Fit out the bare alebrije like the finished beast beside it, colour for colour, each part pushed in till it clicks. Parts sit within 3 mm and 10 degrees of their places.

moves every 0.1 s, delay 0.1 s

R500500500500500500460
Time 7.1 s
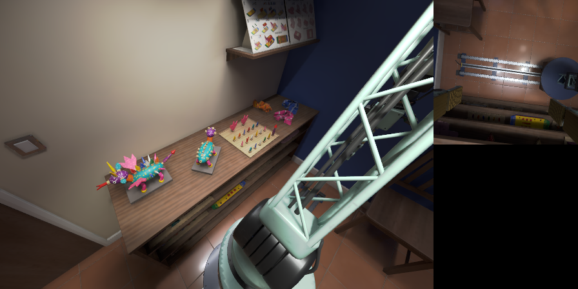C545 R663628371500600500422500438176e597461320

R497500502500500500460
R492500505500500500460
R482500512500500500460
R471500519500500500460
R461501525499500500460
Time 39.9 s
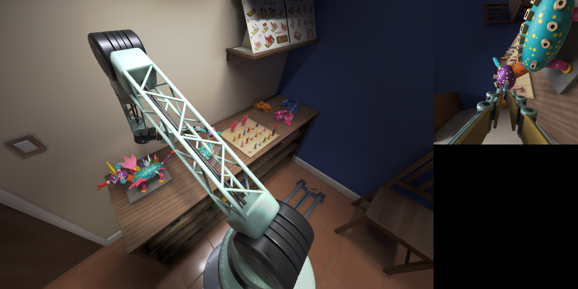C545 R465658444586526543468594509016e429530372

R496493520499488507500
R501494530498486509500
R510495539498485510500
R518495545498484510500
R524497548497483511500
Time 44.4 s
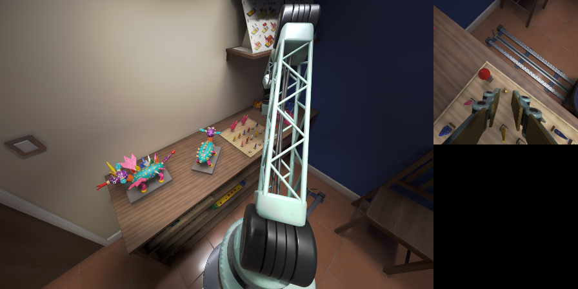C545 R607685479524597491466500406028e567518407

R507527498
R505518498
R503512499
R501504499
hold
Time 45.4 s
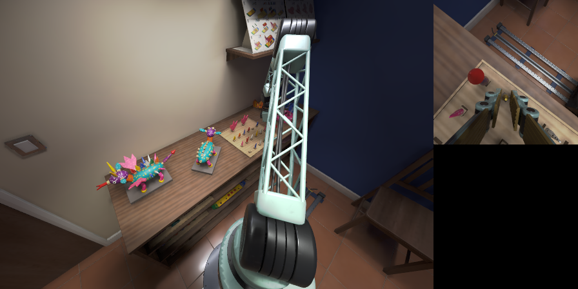C545 R610697478524597491466500406014e570526410

hold
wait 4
R500495500
R500490500
R498483500
R494479499500500501500
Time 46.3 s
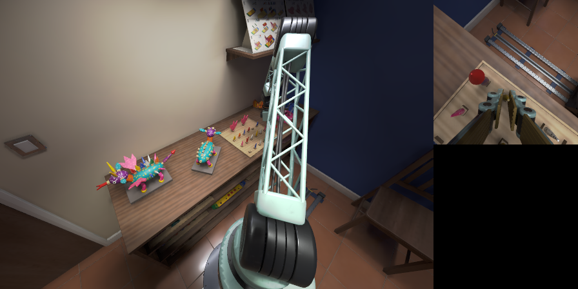C545 R610695478524597492467500406012e569524410

R483475496500501502500
R471473493500502504500
R460472490500502505500
R454474487500502506500
R451476485499503506500
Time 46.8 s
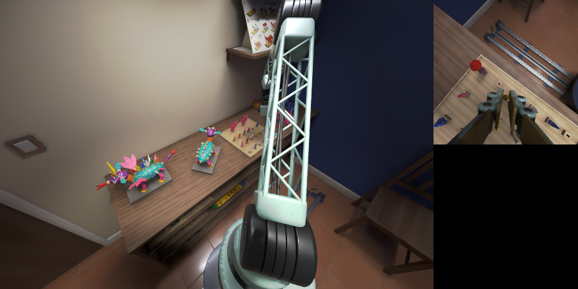C545 R598682475520598493465501406012e563512403

R450478485498503506500
R449479485498502506500
R449480486499502507500
R449480485499503507500
R449480486499503507500
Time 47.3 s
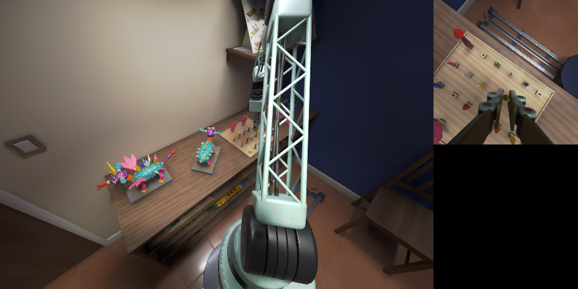C545 R572670467512599493461499408012e551498395

R449480486499502506500
R449479485498502506500
R448479486498502506500
R449480486498502507500
R449480487499502507500
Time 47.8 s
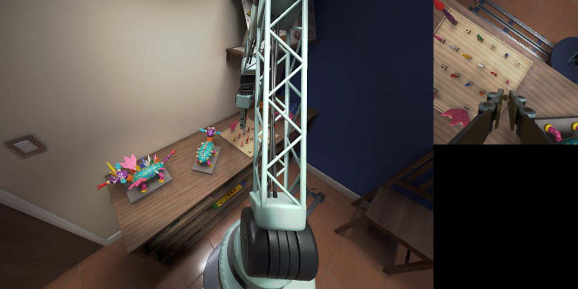C545 R545659460504600493458495409012e538487386

R449480486499503507500
R448480486499503506500
R448481486499502506500
R449483487499502507500
R451486488499502507500
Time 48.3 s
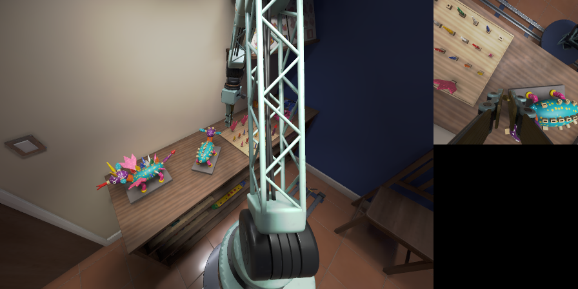C545 R518648452496600493455492411012e527479377

R457491490499502507500
R465497492499502506500
R479503496
R490506499499501503500
R496505500
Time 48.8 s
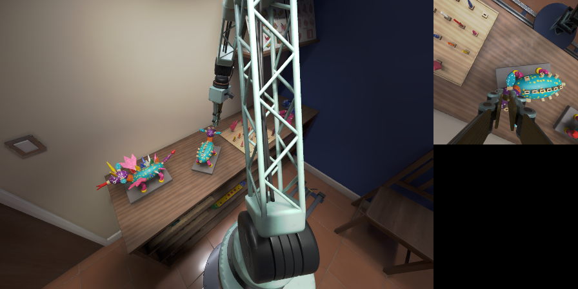C545 R498644447488599493453488413012e520476372

hold
hold
hold
R500502501497499503500
R501503502495498505500
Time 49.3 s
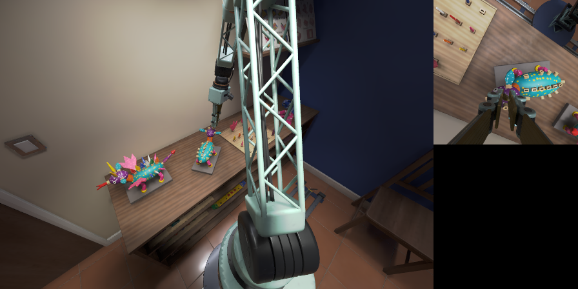C545 R497646447486599492452487413012e520477373

R501504503496498504500
R500502501
R499503499
R498504500
hold
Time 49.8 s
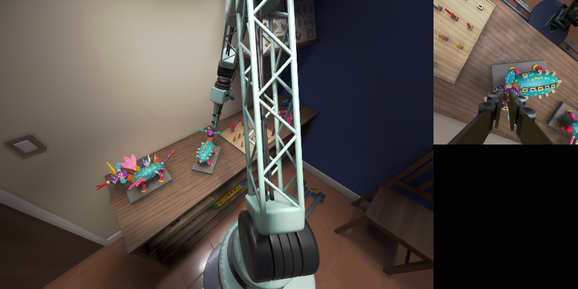C545 R497647448482597487455480413012e522480377

hold
hold
R499502500
R498504500
R497506500
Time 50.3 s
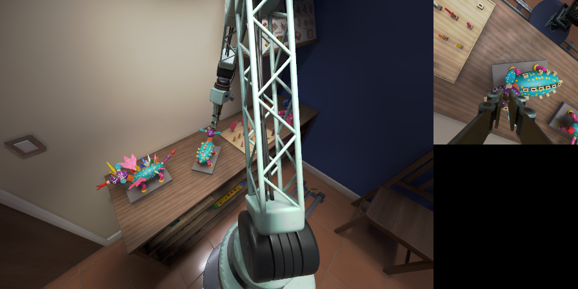C545 R497648448482598488455481413012e521480378

R497507500
R497505500
hold
hold
R499501500
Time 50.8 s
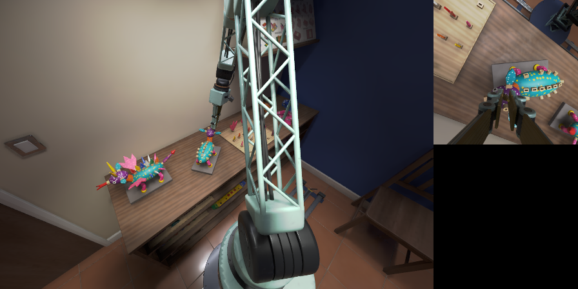C545 R496649448482598488455481413012e521481379

R500499500
R500498500
hold
hold
R500500500500500500500
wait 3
R500500500500500500511
hold
